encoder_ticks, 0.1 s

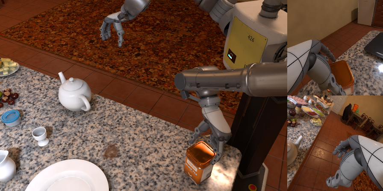R joints 109 62 -88 101 -106 100 -66, 626 -226 248, 14 -1 -99, 56 -82 9, 69, tips 12 8 134, 25 94 135, 7 94 135, -11 94 132. L joints 113 69 -118 127 -94 98 11, 451 344 125, 33 15 -93, 37 -93 -2, 61, tips 9 9 133, 17 -88 136, 7 -48 67, -11 -47 60. Torso joints 706. Camera 758 734 764, -21 -73 -66, -96 28 -1
3284,2749,1049,3201,845,3187,1300,69,12,8,134,25,94,135,7,94,135,-11,94,132,3339,2832,711,3498,973,3166,2177,61,9,9,133,17,-88,136,7,-48,67,-11,-47,60,706

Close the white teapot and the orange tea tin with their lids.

3285,2750,1050,3202,845,3187,1301,70,11,7,134,25,94,135,7,94,135,-11,95,132,3377,2861,725,3503,999,3195,2143,69,9,11,133,17,-105,136,7,-46,74,-11,-44,67,706
